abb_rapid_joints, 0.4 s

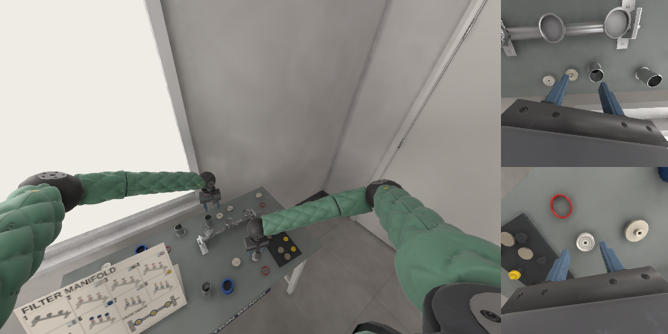R joints 61 45 -105 112 55 -68 77, 565 -171 854, 0 -1 -100, 0 100 -1, 56. L joints 82 20 -113 81 -94 63 -116, 827 15 955, -1 0 -100, 0 100 0, 56. Torso joints 936. Base. Camera 153 -26 1710, 78 -22 -59, -27 -96 0
T_ROB_R: MoveAbsJ [60.9,45.4,-104.6,112.1,54.6,-67.6,76.9], vmax, fine, tool0;
T_ROB_R: g_MoveTo 55.6;
T_ROB_L: MoveAbsJ [81.9,20.2,-113.1,80.9,-94.2,63.2,-116.4], vmax, fine, tool0;
T_ROB_L: g_MoveTo 56.1;
Set_torso [935.6];
Set_base [0.0,0.0,0.0];

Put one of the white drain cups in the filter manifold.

T_ROB_R: MoveAbsJ [60.4,45.0,-104.6,111.4,54.1,-67.2,76.8], vmax, fine, tool0;
T_ROB_L: MoveAbsJ [76.3,9.1,-111.2,61.7,-92.0,62.7,-124.0], vmax, fine, tool0;
